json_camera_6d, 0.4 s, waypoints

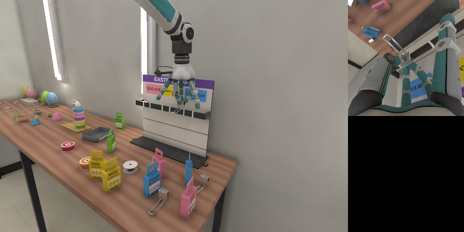R 32 -66 706, 1 93 38, 57 -31 76, 11, tips 0 -13 146, 100 -33 140, 7 11 146, -8 12 146, -89 -29 145. Base. Camera 422, 4 -96 -29
{"arm": {"position": [0.032, -0.066, 0.706], "rotation": [-0.823, -0.205, 0.530, 0.568, -0.314, 0.761], "gripper": 0.011, "thumb": [0.000, -0.013, 0.146], "index": [0.100, -0.033, 0.140], "middle": [0.007, 0.011, 0.146], "ring": [-0.008, 0.012, 0.146], "little": [-0.089, -0.029, 0.145]}, "base": [0.000, 0.000, 0.000]}

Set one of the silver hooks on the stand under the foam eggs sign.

{"arm": {"position": [0.061, -0.051, 0.712], "rotation": [-0.833, -0.197, 0.517, 0.553, -0.327, 0.766], "gripper": 0.000, "thumb": [0.000, 0.007, 0.133], "index": [0.100, -0.033, 0.140], "middle": [0.002, -0.007, 0.135], "ring": [-0.001, -0.004, 0.136], "little": [-0.089, -0.029, 0.145]}, "base": [0.000, 0.000, 0.000]}
